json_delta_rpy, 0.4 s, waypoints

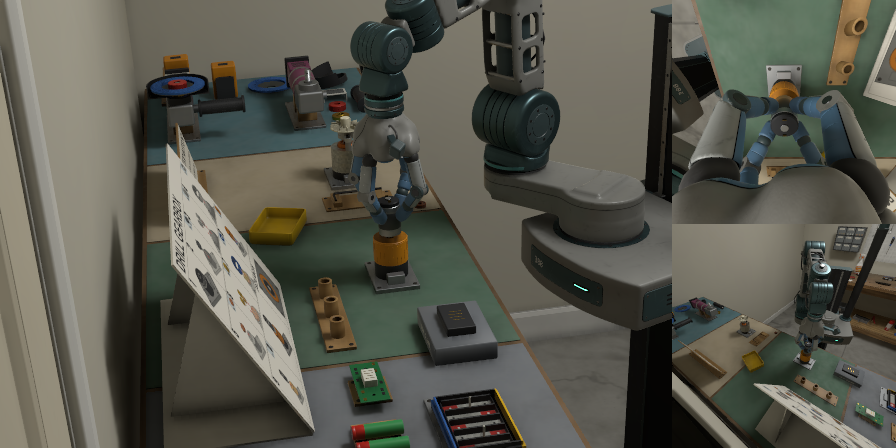R 411 -93 124, 0 0 -100, 43 -90 0, 29, tips 0 -23 156, 24 0 158, 0 25 157, -25 0 157. Base. Camera 1201 1320 838, -40 -82 -41, -88 46 -6

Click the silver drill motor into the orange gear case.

{"arm": {"position": {"x": 0.1, "y": 0.3, "z": -9.3}, "rotation": {"roll": -0.1, "pitch": -0.5, "yaw": 0.4}, "grip": 0.09, "thumb": {"thumb_x": 0.0, "thumb_y": 21.7, "thumb_z": -11.8}, "index": {"index_x": -36.7, "index_y": 0.0, "index_z": -22.9}, "middle": {"middle_x": 0.0, "middle_y": -35.8, "middle_z": -21.9}, "ring": {"ring_x": 34.8, "ring_y": 0.0, "ring_z": -21.4}}}
